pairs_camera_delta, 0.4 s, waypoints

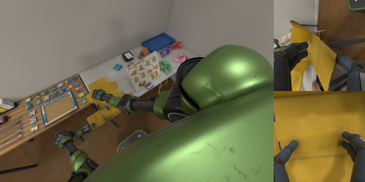R -248 151 962, 12 69 71, -82 48 -32, 100, tips 0 -59 145, 12 58 147, -12 58 147. L -395 331 848, 72 -20 66, -38 68 63, 49, tips 0 34 145, 12 -33 146, -12 -33 147. Base. Camera 926, 0 -51 -86

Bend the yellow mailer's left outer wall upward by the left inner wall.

R: position x=+5 y=+11 z=+11 rotation rx=+0.5 ry=+1.7 rz=-0.9 grip=+7 thumb thumb_x=+0 thumb_y=-2 thumb_z=+1 index index_x=+0 index_y=+0 index_z=+0 middle middle_x=+0 middle_y=+9 middle_z=-1 | L: position x=+8 y=-47 z=-50 rotation rx=-0.2 ry=-0.2 rz=-0.1 grip=+1 thumb thumb_x=+0 thumb_y=+0 thumb_z=+0 index index_x=+0 index_y=+0 index_z=+0 middle middle_x=+0 middle_y=+0 middle_z=+0 | base forward=+0 left=+0 turn_left=+0.0
